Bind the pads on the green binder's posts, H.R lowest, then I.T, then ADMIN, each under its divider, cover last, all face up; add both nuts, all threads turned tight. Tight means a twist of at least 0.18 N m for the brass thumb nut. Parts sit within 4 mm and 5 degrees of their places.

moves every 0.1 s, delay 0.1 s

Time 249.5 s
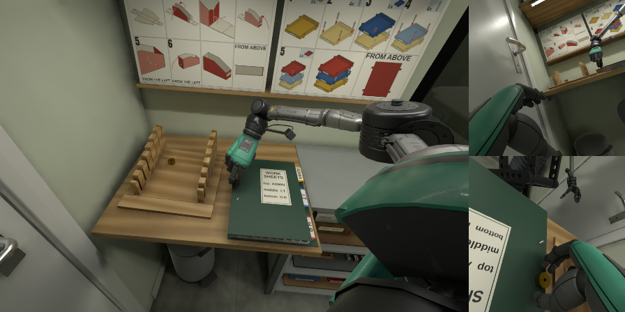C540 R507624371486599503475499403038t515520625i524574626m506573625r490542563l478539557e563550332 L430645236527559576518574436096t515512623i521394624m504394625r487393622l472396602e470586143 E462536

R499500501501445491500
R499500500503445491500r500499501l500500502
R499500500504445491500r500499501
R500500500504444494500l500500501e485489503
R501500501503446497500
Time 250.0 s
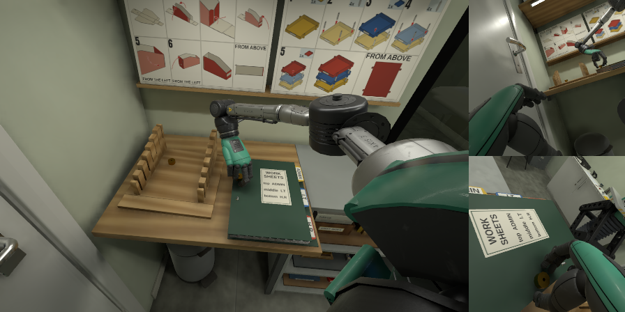C540 R507624371498600499565500424038t515520625i524574626m506573625r490540565l478539559e546548336 L431645236527559576518574436096t515512623i521394624m504394625r487393622l472396602e470586143 E462536

R501499501502462498500r500500501
R500499501501483499500
hold
hold
R500500500501479500500
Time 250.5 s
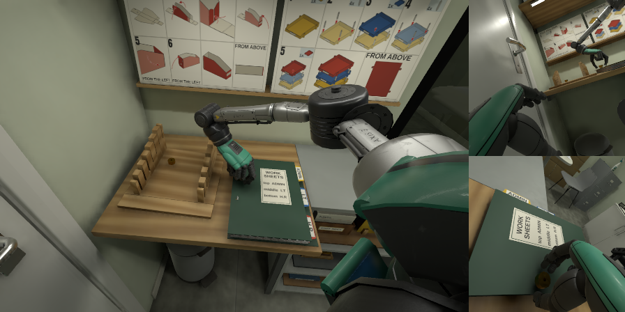C540 R508623371500600500587500451038t515520625i524574626m506573625r490540566l479539560e546546336 L431645236527559576518574436096t515512623i521394624m504394625r487393622l472396602e470586143 E462536

R500500500501457500500
R500499500500446500500
R501500500500446499500
R501500500501446500500
R501500500501445500500
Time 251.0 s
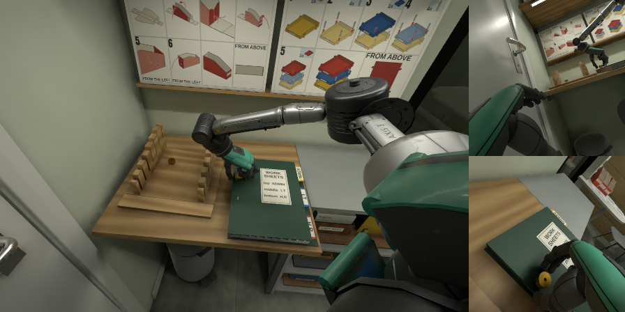C540 R508623371500600500594500535038t515520625i524574626m506573625r490540566l479539560e557542335 L431645236527559576518574436096t515512623i521394624m504394625r487393622l472396602e470586143 E462536

R500500500500445500500e535489491
R500500500500446500500
R500500500500446500500
R500499500500445500500t500503500i500497500m500497500
R501499500500445500500t501506499i500497499m500498499r500500499
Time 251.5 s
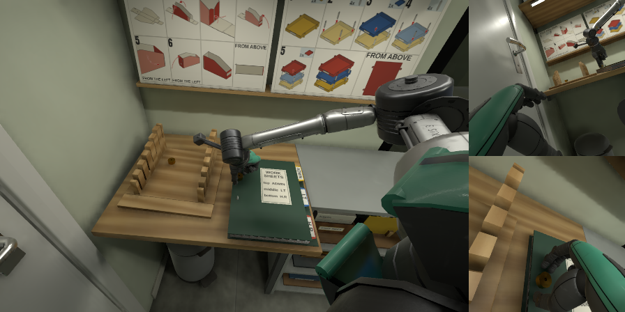C540 R507623371500600499524501597037t515521625i524573626m506573625r490540566l479539560e577538327 L431645236527559576518574436096t515512623i521394624m504394625r487393622l472396602e470585143 E462536

R501500500501446501500t500502500i500498500m500498500r499500500
R501500500500449501500
R501500501500453501500
R500499502500466501500
R500499503500483501500r501500500
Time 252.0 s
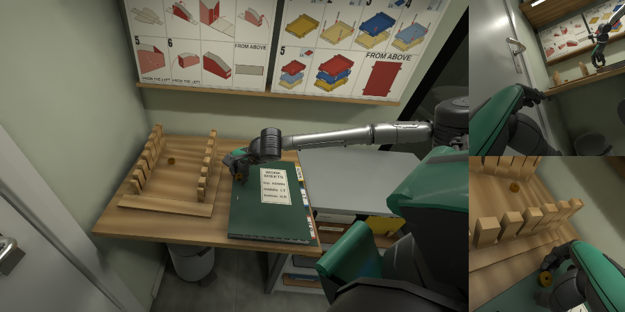C540 R507623370501600500444501583033t515523625i524571626m506571625r489540566l479539560e591540317 L430645236527559576518574436096t515512623i521394624m504394625r487393622l472396602e470585143 E462536

hold
R501500501
R501500500t500502500i500498500
Rt500503500m500499500
R500500501t501509498i500495499m500496499r500500499l500500499
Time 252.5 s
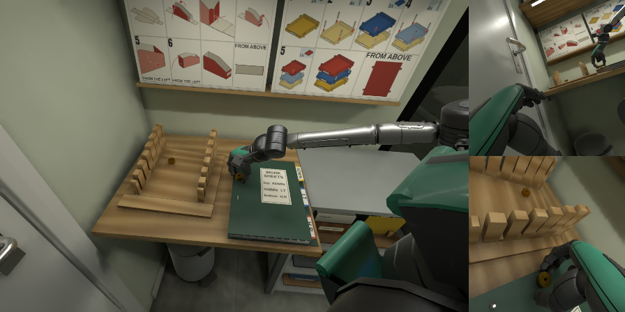C540 R508623371500600500440500580032t515523625i524570626m506571625r490540566l479539560e592540316 L431645236527559576518574436096t515512623i521394624m504394625r487393622l472396602e470585143 E462536

R499500502t500503500i500497500m500497500r499500500l501500500
Rt500504500i500495500m500496500
Rt500498500i500496500m500496500l500500501
Rt500499500i500495500m500495500
Ri500496500m500496500
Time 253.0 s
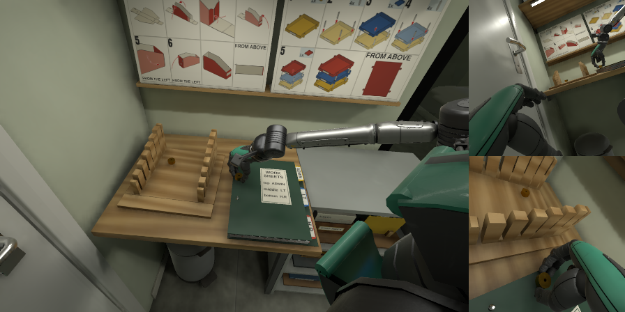C540 R507623371500600500440500580023t515526625i524563625m506564625r490540566l479539560e592540317 L431645236527559576518574436096t515512623i521394624m504394625r487393622l472396602e470585143 E462536

Rt500503500i500499500m500501500
Rt501512497i499496498m500498498r500500498l501500498
Rt502520494i499493497m500494497r500500497
R501500500500504500500t502523492i498490496m499491496l501500497
R500500500500520500500t502521493m499493497r500500497
R500500501500537500500t503521493i498488496m500492497r500500497l501501497
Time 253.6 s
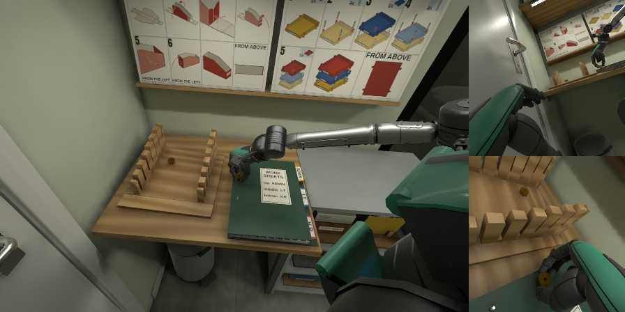C540 R508623371500600499449501586017t515529624i523562625m506561623r490540563l479539557e591540317 L430645236527559576518574436096t515512623i521394624m504394625r487393622l472396602e470585143 E462536

R500499501501549500500
R500499501501555500500r500500497l500501498
R500500500500557500500l500500498
R500500500500557499500r500501497l500500498
R500499500499557499500
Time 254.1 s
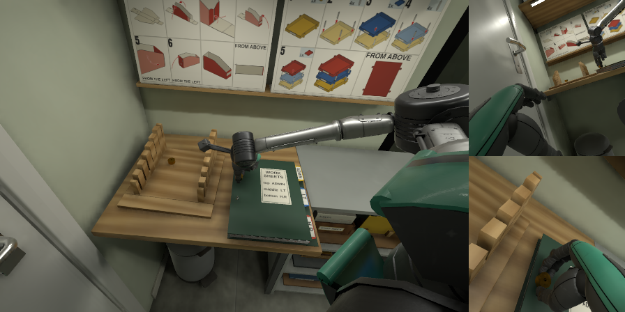C540 R508623371499600500529500596017t514529624i524561625m507560624r490540559l479540554e579540326 L431645236527559576518574436096t515512623i521394624m504394625r487393622l472396602e470585143 E462536

R500499500499557499500t503522493r500501498l500501498e452502519
R500500500499558499500
R500499499499558499500
R499499499499557500500t505522493i498490497m499493497r500501499l500501499
R499499499499557500500
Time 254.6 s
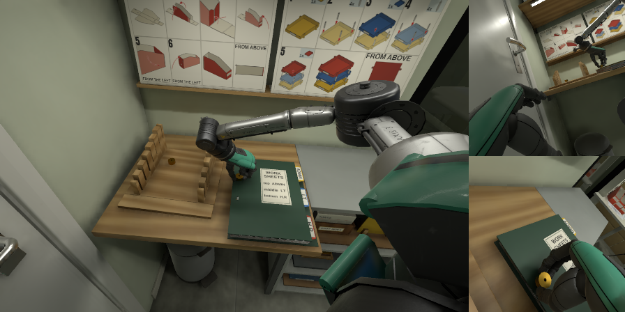C540 R508624371500600500599500516017t514529624i524561625m506561624r490541557l478541551e555544335 L431645236527559576518574436096t515512623i521394624m504394625r487393622l472396602e470586143 E462536

R499499499499557500500e475509502
R499499500499557500500
R499499500500557500500
R500499500500557500500i498487495r500501499
R500499500500557501500
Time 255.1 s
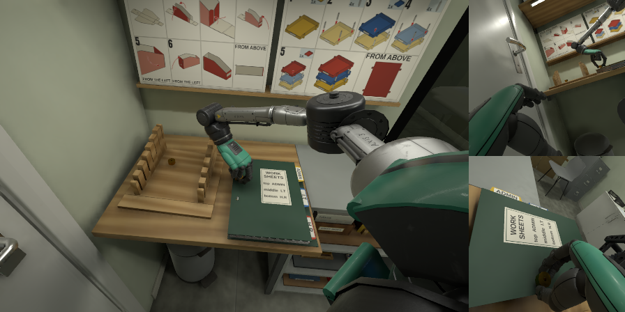C540 R507624371501600500566500425017t515530624i524562625m506561624r490542556l478542551e545550335 L431645236527559576518574436096t515512623i521394624m504394625r487393622l472396602e470586143 E462536

R500499500500556501500
R500499500500556501500
R500499500500556500500
R500499500499557500500
R500499500500557500500
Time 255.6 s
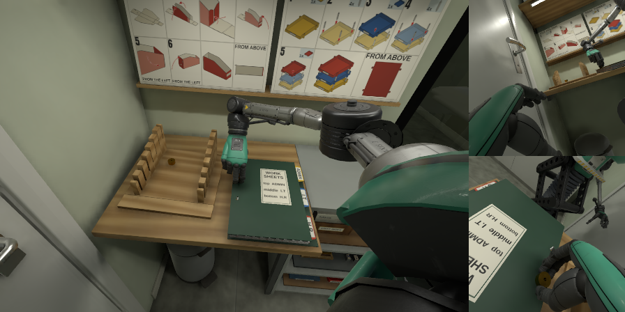C540 R507624371501600500482500402017t515530624i524562625m506561624r490543556l478542551e553552334 L430645236527559576518574436096t515512623i521394624m504394625r487393622l472396602e470586143 E462536

R500499500500557501500
R500499499500557501500
R499499499500557500500
R499499500500556500500
R499499500501552500500
